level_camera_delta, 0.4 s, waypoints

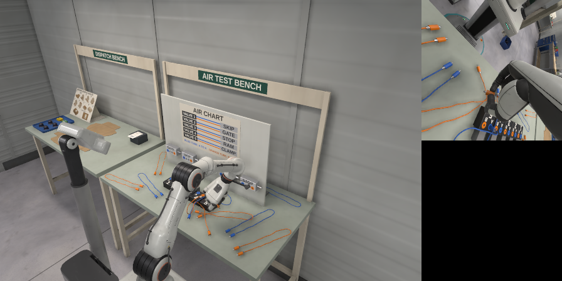R 8 1088 1286, -7 90 44, -73 25 -63, 0, tips 25 51 154, 26 78 156, 9 64 89, -14 61 80, -31 59 72. Base. Camera 2063, -1 46 89, 100 2 0

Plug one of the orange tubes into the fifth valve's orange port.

R492491544521518519501t503521489i504482489m500500500r500500499l500500500
